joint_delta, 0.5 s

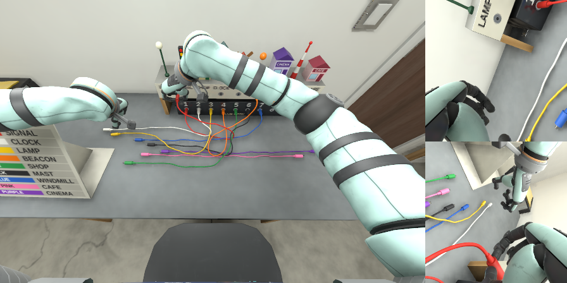R joints 89 21 -53 81 91 -77 -2, 553 134 175, 36 -1 -93, 0 100 -1, 3, tips 15 26 90, 18 47 92, 6 38 52. L joints 84 84 -76 127 78 -98 92, 502 330 129, 0 41 -91, -100 0 0, 22, tips 14 -15 90, 13 -64 92, 6 -37 62. Torso joints 195. Base. Head 0 46. Camera 169 17 501, 55 -1 -83, 0 -100 1

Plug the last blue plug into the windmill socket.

R501498499498499500500497t502507498i499493495m500500500 L499502500500498504497501t500500500i500500500m500500500 B500500500 E501500
